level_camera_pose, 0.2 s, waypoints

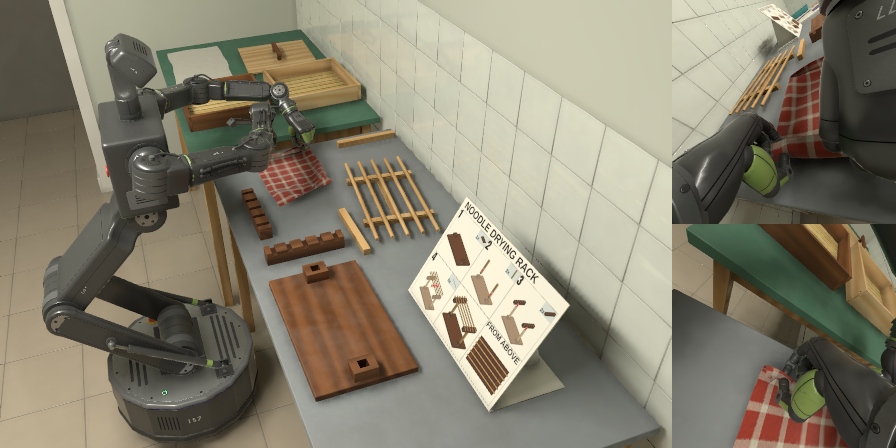R -293 1158 2003, 7 98 -20, -13 21 97, 0, tips 17 38 106, 19 55 107, 7 45 63, -10 43 56, -22 42 51. L -161 1152 2049, 7 98 -20, -68 19 71, 0, tips 18 -39 106, 19 -54 108, 7 -45 63, -10 -43 56, -22 -42 51. Base. Camera 1166, -2 59 81, 100 3 0
R427790751507598480487521597000t500500500i500500500m500500500r500500500l500500500 L460788762507598480432519571000t500500500i500500500m500500500r500500500l500500500 B500500500

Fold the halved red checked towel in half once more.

R427790751507598480487521597009t500490500i498512500m500501507r500498507l500499504 Lt501492496i501507496
